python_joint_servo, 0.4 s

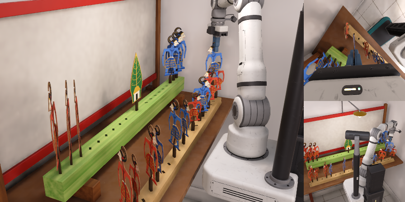R joints 59 16 87 0 78 70, 329 -439 1123, 0 1 -100, -78 62 0, 2. Torso joints 447. Base. Camera -90 1073 1468, 42 -82 -38, -89 -46 0
arm.servo_j([1.024, 0.279, 1.515, 0.009, 1.353, 1.219])
arm.gripper.move(0.002)
torso.move(0.447)
base.move(0.000, 0.000, 0.000)

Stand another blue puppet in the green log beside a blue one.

arm.servo_j([0.912, 0.239, 1.511, 0.003, 1.397, 0.764])
arm.gripper.move(0.000)
